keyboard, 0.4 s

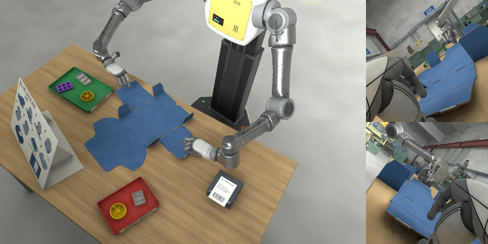R -262 1231 1131, 35 84 -41, 56 -54 -63, 21, tips 15 25 122, 17 77 123, 7 47 80, -11 44 71. L 79 1231 741, -47 84 26, 74 54 -40, 21, tips 15 -25 122, 17 -77 123, 7 -47 80, -10 -44 72. Base. Camera 2052, 3 81 59, 100 -4 0

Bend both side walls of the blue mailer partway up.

R> d1 s1 x3 thumb 0 2 0 index 0 -2 0 L> a1 w1 x4 thumb 0 -2 0 index 0 3 0
